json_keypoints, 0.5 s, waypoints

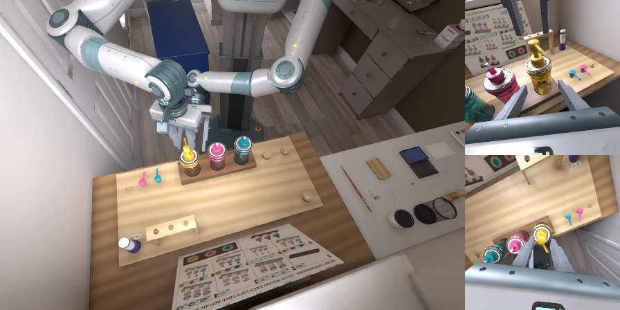R 586 -230 1066, 1 0 -100, -30 -96 -1, 42. L 524 -224 945, 84 -9 -53, -11 -99 -1, 82. Base. Camera 961 -114 1656, -49 6 -87, 2 100 5
{"right": {"points": [585.1, -230.9, 1185.7, 595.1, -200.6, 1065.9, 576.8, -260.1, 1065.5]}, "left": {"points": [423.1, -213.2, 1008.8, 518.8, -274.1, 944.7, 529.6, -172.9, 945.3]}, "base": [0.0, 0.0, 0.000]}

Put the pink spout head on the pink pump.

{"right": {"points": [613.3, -327.8, 1174.8, 619.3, -296.9, 1054.9, 608.2, -358.2, 1054.7]}, "left": {"points": [423.1, -213.4, 1008.7, 518.8, -274.3, 944.5, 529.6, -173.1, 945.2]}}
